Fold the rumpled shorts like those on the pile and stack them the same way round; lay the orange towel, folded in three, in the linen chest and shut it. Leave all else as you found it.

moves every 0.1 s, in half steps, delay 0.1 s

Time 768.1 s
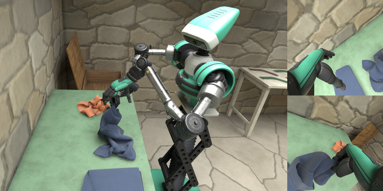C528 R470685546494600504414493551000t515533623i522549625m504544624r488547622l472585610e508609610 L484631472501600500598499518096t515512623i521394624m504394625r487393622l472396602e562627428

R497464492502494506500
R494446487503490508500
R493432483504488509500
R492424481505488511500
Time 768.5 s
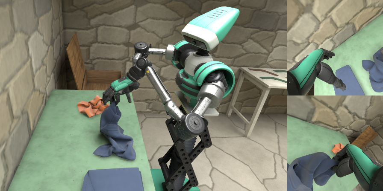C528 R469678544490599505413489547000t515533623i522549625m504544624r488547622l472585610e508605610 L484631472501600500598499518096t515512623i521394624m504394625r487393622l472396602e562627428

R493424483505488511500
R492424486505486511500
R492424486504486512500
R494424487504488512500
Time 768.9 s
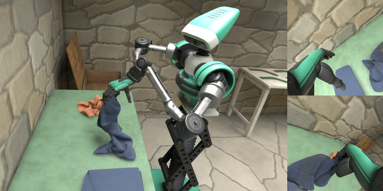C528 R467662541482598508410480538000t515533623i522549625m504544624r488547622l472585610e507597609 L484631472501600500598499518096t515512623i521394624m504394625r487393622l472396602e562627428

R495426489504488512500
R495426489505488514500
R495424489503488515500
R496424491501488516500
